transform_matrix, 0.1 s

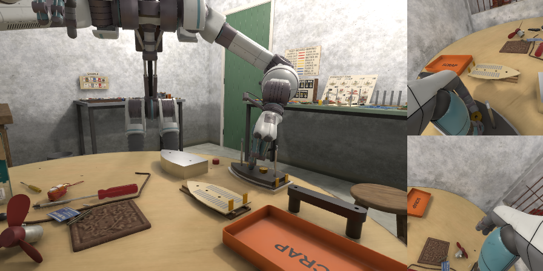R 613 -212 422, 0 0 -100, 100 0 0, 119, tips 21 -14 152, 30 130 154, 6 130 155. L 581 276 53, -11 -24 -97, -92 39 2, 7, tips 22 -38 153, 24 -77 154, 9 -54 80. Base. Camera 1236 -54 291, -95 25 -21, 25 97 0
right matrix: 0.000 1.000 0.000 0.613 1.000 0.000 -0.001 -0.212 -0.001 0.000 -1.000 0.422; gripper: 0.119; thumb: 0.021 -0.014 0.152; index: 0.030 0.130 0.154; middle: 0.006 0.130 0.155
left matrix: -0.368 -0.923 -0.114 0.581 -0.892 0.385 -0.235 0.276 0.261 0.015 -0.965 0.053; gripper: 0.007; thumb: 0.022 -0.038 0.153; index: 0.024 -0.077 0.154; middle: 0.009 -0.054 0.080
base: 0.000 0.000 0.000

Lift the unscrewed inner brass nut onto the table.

right matrix: 0.000 1.000 0.001 0.613 1.000 0.000 -0.002 -0.212 -0.002 0.001 -1.000 0.423
left matrix: -0.127 -0.991 -0.042 0.579 -0.957 0.133 -0.259 0.276 0.262 0.007 -0.965 0.053; gripper: 0.000; thumb: 0.022 -0.048 0.151; index: 0.025 -0.067 0.152; middle: 0.009 -0.055 0.079
